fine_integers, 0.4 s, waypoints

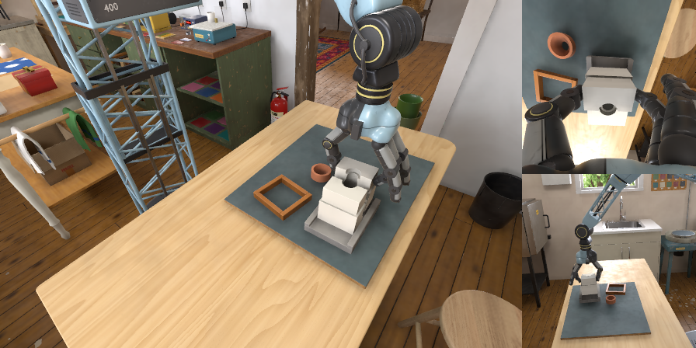R 833 98 142, 0 1 -100, 99 11 1, 75, tips 0 -51 176, 30 96 176, 0 48 178, -30 94 176. Base. Camera 1015 -380 550, -55 53 -65, 73 68 -6
83310,9789,14195,-20944,-23358,-181,7491,0,-5062,17591,3034,9563,17620,0,4760,17768,-3034,9422,17626,0,0,0

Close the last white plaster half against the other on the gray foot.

83246,9863,13919,-21032,-23308,-226,6000,0,-1766,16894,3034,9550,17630,0,-90,16268,-3034,9411,17629,2,0,-1
